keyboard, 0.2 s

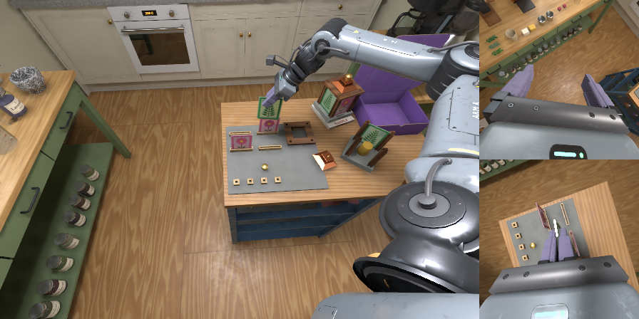R 98 563 581, -51 86 4, 8 0 100, 7. L -453 316 -232, -50 77 41, 65 2 76, 94. Base. Head -54 59. Camera 804, 0 86 52, 100 0 0

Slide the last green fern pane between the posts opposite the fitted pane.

R> d45 r5 s12 e4 x7
